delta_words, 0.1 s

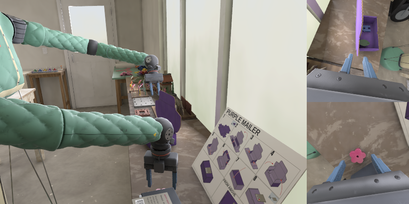R 11 510 667, 0 100 0, 97 0 -22, 77. L 0 343 1312, 9 87 -49, -98 -1 -19, 31. Base. Camera 560, -1 29 96, 100 4 0

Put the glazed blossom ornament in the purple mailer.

R down 15 L right 0 B500500500
